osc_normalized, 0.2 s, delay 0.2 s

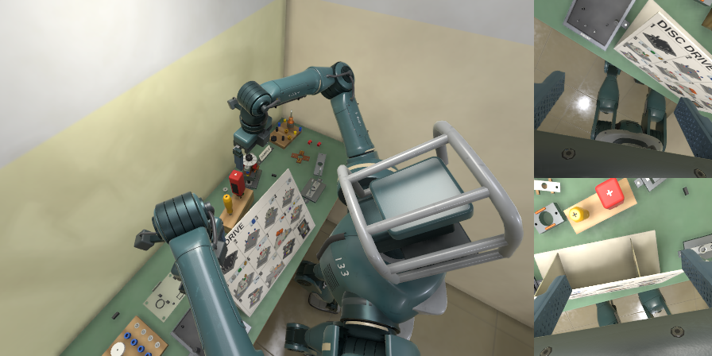R 403 -214 398, 11 -9 -99, -38 -92 5, 110. L 393 138 432, 0 0 -100, 0 -100 0, 110. Base. Camera 233 274 958, 15 -58 -80, -97 -23 -1

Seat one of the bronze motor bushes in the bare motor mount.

[0.042, -0.229, 0.029, -0.027, -0.144, -0.383, -1.00, 0.000, 0.000, 0.000, 0.000, 0.000, 0.000, -1.00, 0.000, 0.000, 0.000]
